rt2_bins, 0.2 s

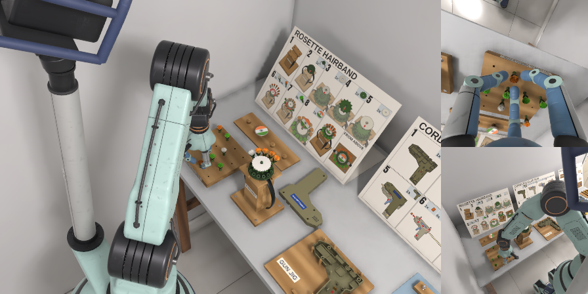R 299 313 853, -1 -1 -100, 16 99 -1, 26, tips 0 -21 146, 18 10 146, -18 11 146. Base. Camera -145 -451 1959, 36 53 -76, 83 -56 0

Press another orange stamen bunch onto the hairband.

0 128 128 125 129 127 128 209 128 128 128 128 128 128 128 128 128 128 128 128
